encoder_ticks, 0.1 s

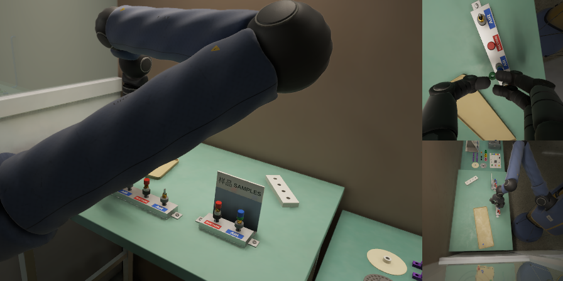R joints 16 123 2 130 -82 36 19, 433 -545 97, 1 1 -100, -32 95 0, 5, tips 0 -15 159, 15 14 161, -15 11 159. Torso joints 432. Base. Camera -394 -479 501, 88 -30 -37, -28 -95 9
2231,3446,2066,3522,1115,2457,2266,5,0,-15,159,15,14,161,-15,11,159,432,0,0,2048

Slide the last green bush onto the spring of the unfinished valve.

2309,3506,1946,3543,1171,2467,2115,0,0,-13,157,15,10,159,-15,11,160,433,0,0,2048
